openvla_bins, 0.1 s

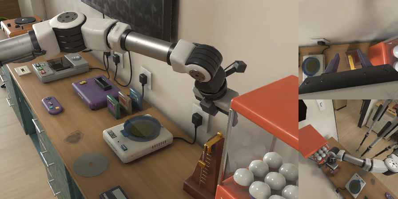R 203 45 852, 37 56 74, 66 40 -63, 55. Camera 763, 0 -85 -53

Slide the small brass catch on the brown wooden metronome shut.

130 136 136 128 128 128 35
